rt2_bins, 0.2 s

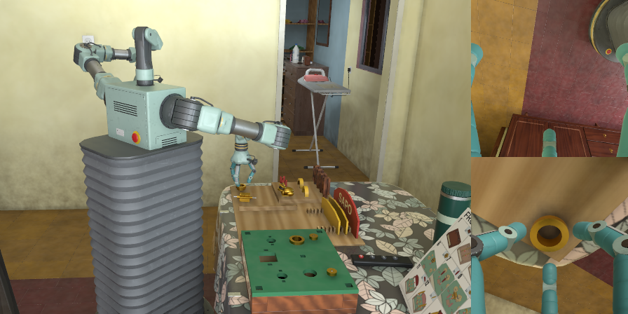R 450 -96 48, 0 0 -100, -81 59 0, 57, tips 0 -36 147, 32 18 147, -32 19 147. L 361 503 338, 0 0 -100, 0 -100 0, 142, tips 0 82 147, 71 -41 147, -71 -41 147. Base. Camera -886 -1298 737, 70 65 -30, 68 -73 1

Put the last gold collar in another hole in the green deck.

0 128 128 120 128 128 128 152 128 128 128 128 128 128 128 128 128 128 128 128 128 128 128 0 128 128 128 128 128 128 128 128 128 128 128 128
